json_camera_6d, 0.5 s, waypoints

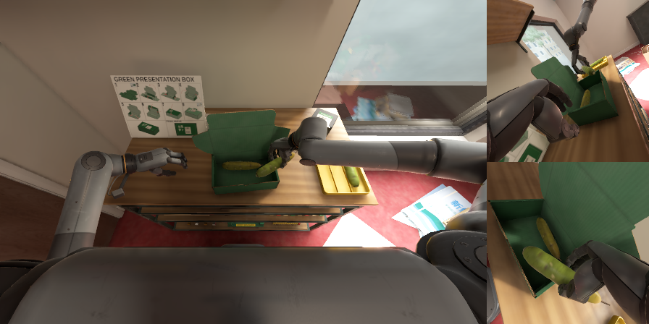R 143 1 662, 7 72 69, -53 -56 63, 31, tips 16 25 123, 26 74 125, 6 71 124, -14 68 120. L -242 25 601, 38 31 87, -81 57 15, 37, tips 17 -20 123, 26 -73 124, 6 -73 125, -13 -41 67. Base. Head 0 58. Camera 1490, 0 -53 -85
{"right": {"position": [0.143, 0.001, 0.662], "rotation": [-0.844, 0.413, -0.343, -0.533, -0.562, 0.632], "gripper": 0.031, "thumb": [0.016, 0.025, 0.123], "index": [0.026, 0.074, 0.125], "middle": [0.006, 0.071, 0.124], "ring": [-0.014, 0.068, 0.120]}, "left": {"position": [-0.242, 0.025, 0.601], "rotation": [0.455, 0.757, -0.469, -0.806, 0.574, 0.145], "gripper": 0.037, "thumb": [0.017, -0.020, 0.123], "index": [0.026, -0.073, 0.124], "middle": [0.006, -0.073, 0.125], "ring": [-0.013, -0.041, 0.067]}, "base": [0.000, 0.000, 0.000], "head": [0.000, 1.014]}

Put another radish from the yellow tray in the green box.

{"right": {"position": [0.038, 0.019, 0.658], "rotation": [-0.985, 0.129, -0.114, -0.170, -0.614, 0.771], "gripper": 0.016, "thumb": [0.018, 0.045, 0.117], "index": [0.025, 0.064, 0.123], "middle": [0.006, 0.063, 0.121], "ring": [-0.014, 0.065, 0.120]}, "left": {"position": [-0.242, 0.025, 0.601], "rotation": [0.455, 0.757, -0.469, -0.806, 0.574, 0.146], "gripper": 0.037, "thumb": [0.017, -0.020, 0.123], "index": [0.026, -0.073, 0.125], "middle": [0.006, -0.072, 0.125], "ring": [-0.013, -0.041, 0.066]}, "base": [0.000, 0.000, 0.000], "head": [0.002, 1.013]}
